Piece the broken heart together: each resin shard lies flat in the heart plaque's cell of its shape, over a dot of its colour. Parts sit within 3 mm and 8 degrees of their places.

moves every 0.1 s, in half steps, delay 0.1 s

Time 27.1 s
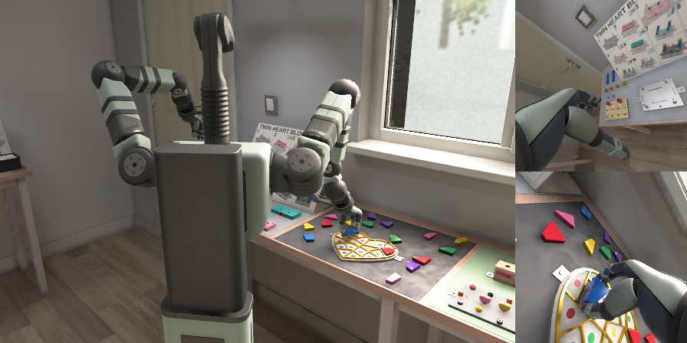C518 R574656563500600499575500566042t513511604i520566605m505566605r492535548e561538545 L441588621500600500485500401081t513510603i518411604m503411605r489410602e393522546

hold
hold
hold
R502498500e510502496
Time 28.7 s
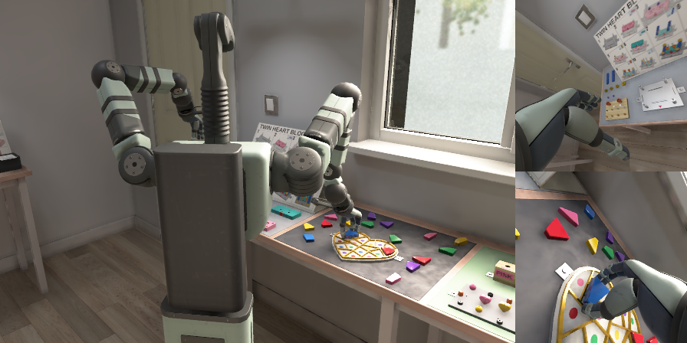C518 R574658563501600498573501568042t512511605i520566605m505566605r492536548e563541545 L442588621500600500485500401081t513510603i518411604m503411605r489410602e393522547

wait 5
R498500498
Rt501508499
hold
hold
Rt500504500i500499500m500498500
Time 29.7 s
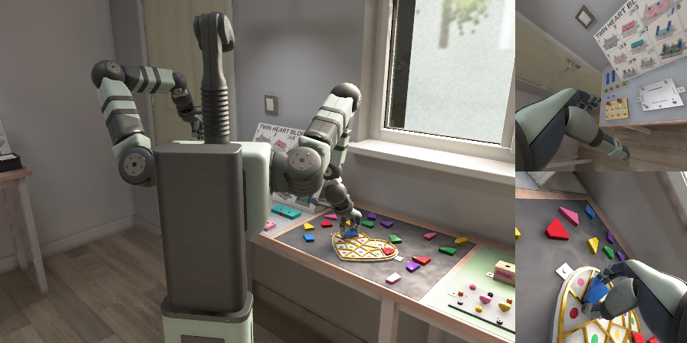C518 R574658563501600498573500568042t512511605i520566606m505566605r492536548e563541546 L442588621500600500485500401081t513510603i518411604m503411605r489410602e393522547

Rt499500500i500499500m500499500
Rt500499500i500501500m500501500
R500500498
Rt500499500i500502500m500502500
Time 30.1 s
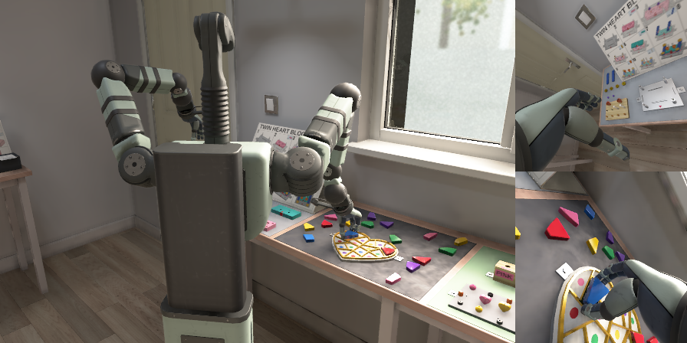C518 R574658563501600498573500568045t512509605i520566606m505567605r492536548e563541546 L441588621500600500485500401081t513510603i518411604m503411605r489410602e393522547

Rt500499500i500502500m500502500
Rt500496500i500504500m500505500
Rt500497500
Rt500498500i500504500r500499502
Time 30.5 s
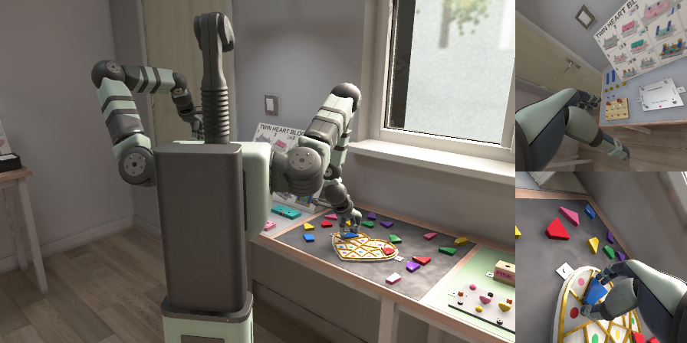C518 R574658563501600498573501568049t512507605i520569606m505570605r492536548e563541546 L442588621500600500485500401081t513510603i518411604m503411605r489410602e393522547

Ri500502500m500501500r500499504
R500490498t500501500r500498505
R500472498r500499504
R499470496r500499503
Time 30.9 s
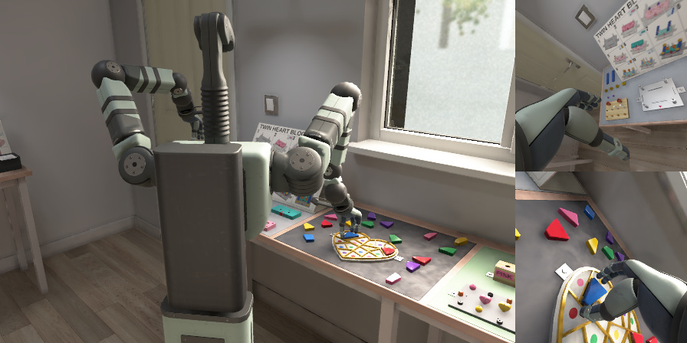C518 R574656563501600498573501568052t512507605i520572606m505572605r492534553e563538544 L442588621500600500485499401081t513510603i518411604m503411605r489410602e393522547

hold
R500496498
Rr500500501
hold
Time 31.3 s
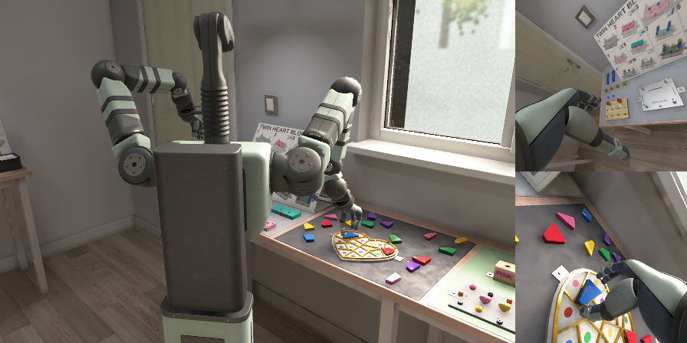C518 R574654563501600498573500568052t512507605i520572606m505572605r492533555e563536543 L441588621500600500485500401081t513510603i518411604m503411605r489410602e393522547

hold
R513484506t500498500i500502500m500502501
R529472516502502500500t500494500i500506500m500506501
R551478528502504500500t501492500i500508500m500508500
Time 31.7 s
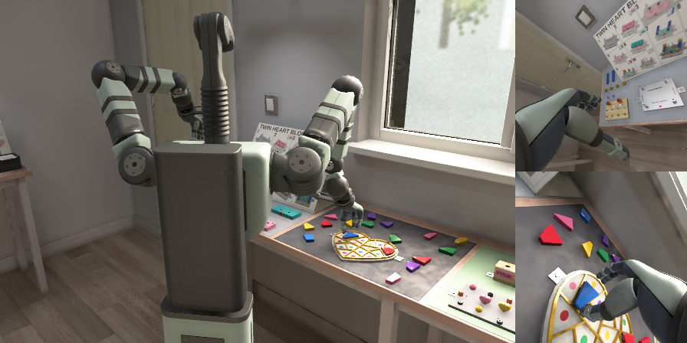C518 R577651565501600499573500568056t512505605i520574606m505574606r492533555e564534539 L441588621500600500485500401081t513510603i518411604m503411605r489410602e393522547

R569490539500506500500
R583496549500506500500
R592500554502506500500
R594508553502506500500t500499500
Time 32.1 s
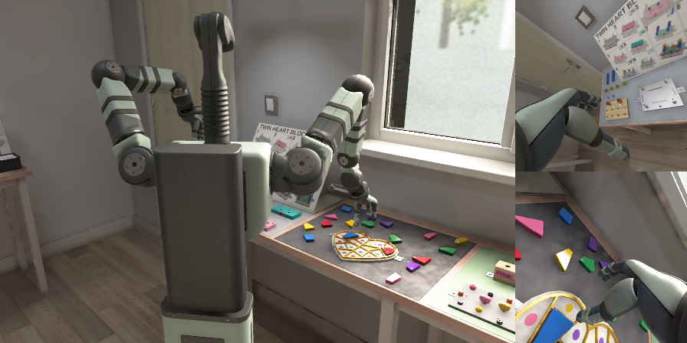C518 R592650573501600499576500565068t513499605i520580606m505580605r492533555e569534535 L442588621500600500485500401081t513510603i518411604m503411605r489410602e393522547

R592514552500506500500
R583518547500506500500
R570520541502504500500
R552520530502504500500
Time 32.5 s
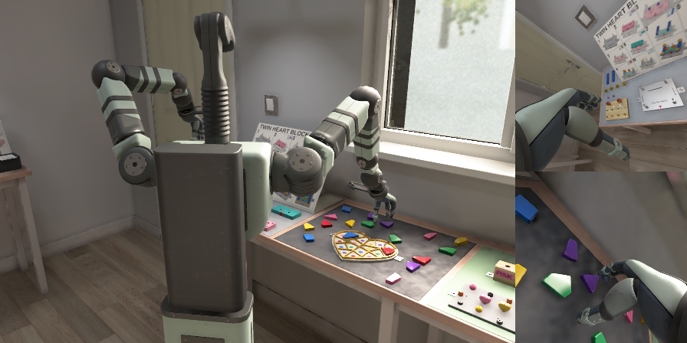C518 R612655585500600499579500561069t513498605i520580606m505580605r492533555e576545538 L442588621500600500485500401081t513510603i518411604m503411605r489410602e393522547

R534518519
R514508510
R502500502
hold
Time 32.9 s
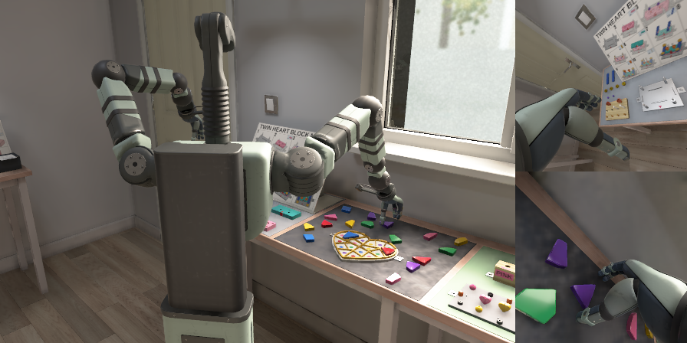C518 R617657588500600499580500560069t513498605i520580606m505580605r492533555e577549540 L442588621500600500485500401081t513510603i518411604m503411605r489410602e393522547

hold
hold
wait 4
R498508498t500503500i500498500m500496500
R498520498t500506500i500494500m500493500
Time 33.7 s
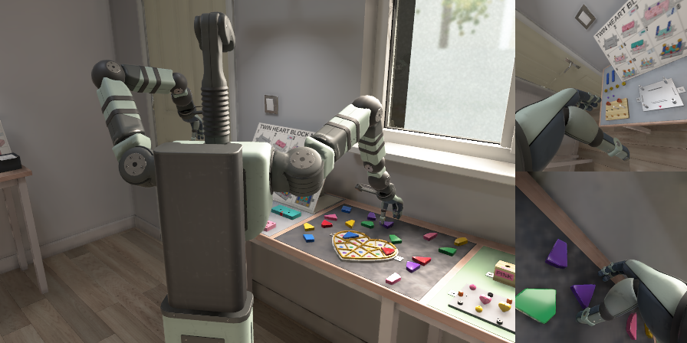C518 R617657588501600499580500560069t513498605i520580606m505580605r492533555e577549540 L442588621500600500485500401081t513510603i518411604m503411605r489410602e393522547

R500522498t500509500i500491500m500490500
R500518498t500511500i500489500m500489500
Rt500511500i500489500m500489500
Rt500510500i500489500m500488500
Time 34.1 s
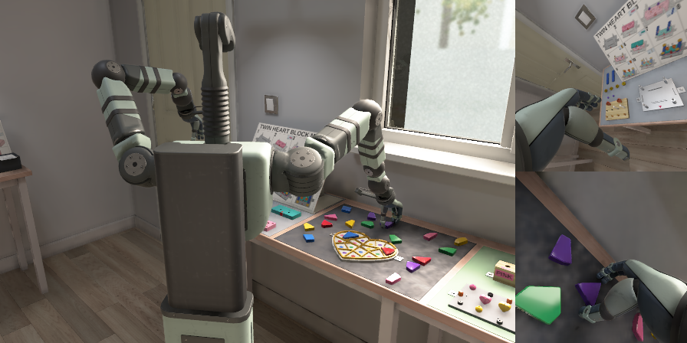C518 R617662588500600499580500560048t513508605i520570606m505569605r492533555e577553541 L442588621500600500485500401081t513510603i518411604m503411605r489410602e393522547

R498498498t500510500i500489500m500488500
Rt500510500i500494500m500495500
Rt500498500i499499500m500495500
R498496498t500503499i499496499m500500499
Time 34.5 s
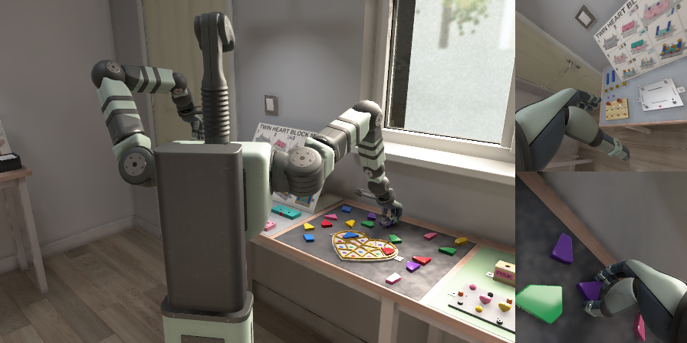C518 R617662588501600499580500560032t513515605i521562606m505558606r492533555e577553541 L442587621500600500485500401081t513510603i518411604m503411605r489410602e393522547

R498482498t501506498i499493498m500497498r500500498
R497464496500502500500i499494499m500499500
R490456487500512500500m500499500r500500497
R478458477500526500500
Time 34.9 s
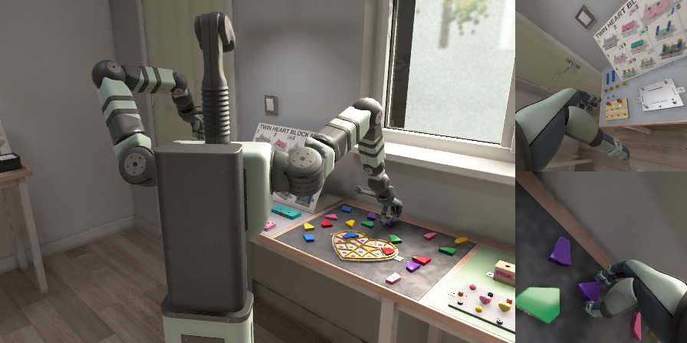C518 R617659588500600499580500560031t513515604i521560605m505557605r492534554e577550540 L442588621500600500485499401081t513510603i518411604m503411605r489410602e393522547

R462462464500544500500i499494499m500498499r500500498
R449466452500560500500r500500498
R440478441500574500500
R432490434500582500500t500508499r500501498
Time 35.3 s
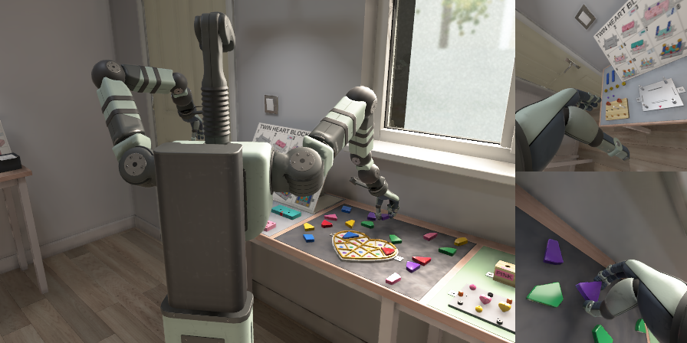C518 R610651581500600500594500534031t513515604i520561606m505557605r492534552e571542540 L442587621500600500485500401081t513510603i518411604m503411605r489410602e393522547

R430498430500584500500i499494499
R432500430500584500500
R432502430498584500500r500501499
R430502430498586502500t501508499r500501499
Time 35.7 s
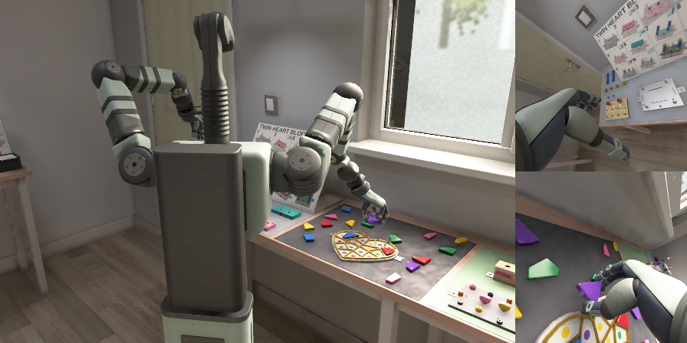C518 R594649566500600501594500467031t512515604i520561606m505557605r492535550e563541546 L441588621500600500485499401081t513510603i518411604m503411605r489410602e393522547

R428502431498586502500
R430502430498584500500
R430508430498584500500
R430512432500582502500
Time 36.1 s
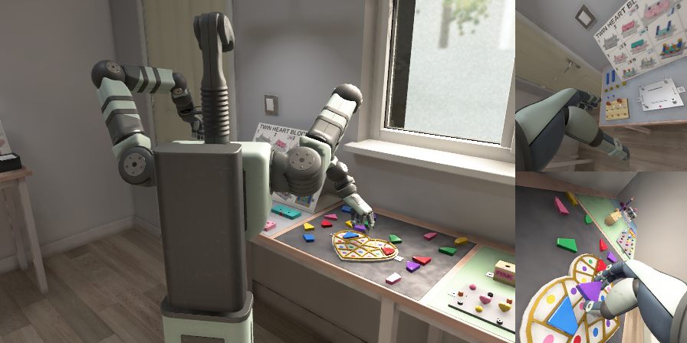C518 R579649551501600500558499418031t512515604i520561606m505557605r492535549e566543545 L441588621500600500485500401081t513510603i518411604m503411605r489410602e393522547

R437518439500576502500
R449522448498564502500
R461522462498546502500
R473520474500530500500
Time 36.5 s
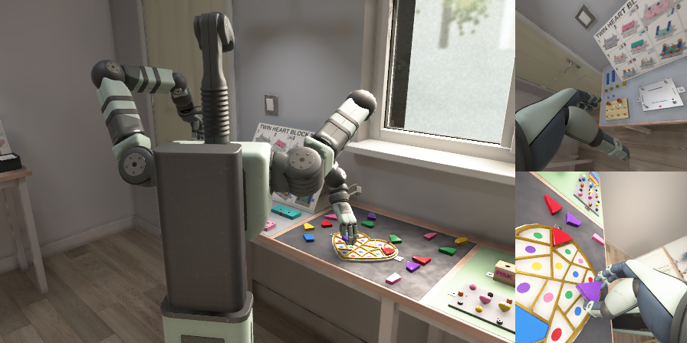C518 R568653540501600500514500401031t512515604i520561606m505557605r492535549e574546540 L442587621500600500485500401081t513510603i518411604m503411605r489410602e393522547

R486512486500516500500
hold
hold
hold
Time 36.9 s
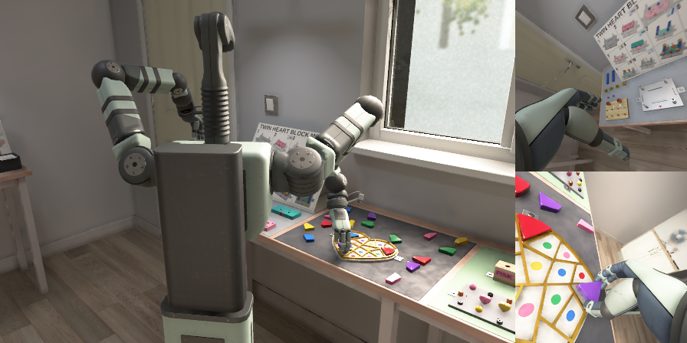C518 R565656537500600499499499400031t512515604i520561606m505557605r492535549e578549539 L442588621500600500485500401081t513510603i518411604m503411605r489410602e393522547

hold
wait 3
R500502498501508494500
R500506498500514490500
R498508498
